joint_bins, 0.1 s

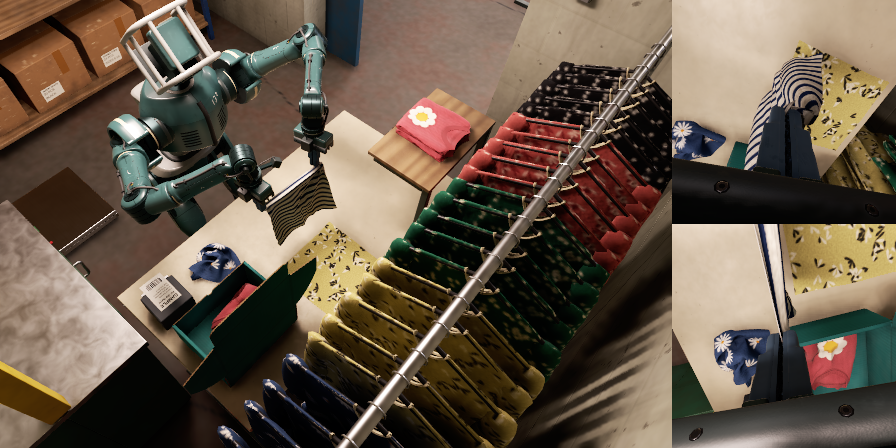R joints 107 27 -78 83 101 -104 -32, 498 -104 319, 10 8 -99, 100 1 10, 2. L joints 131 27 -115 84 125 -85 150, 498 123 320, 9 -7 -99, 98 19 8, 2. Torso joints 354. Base. Camera 1176 -590 1501, -34 42 -84, 75 66 3

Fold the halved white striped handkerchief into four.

128 128 128 128 128 128 128 0 128 128 127 128 129 129 139 1 128 128 128 128
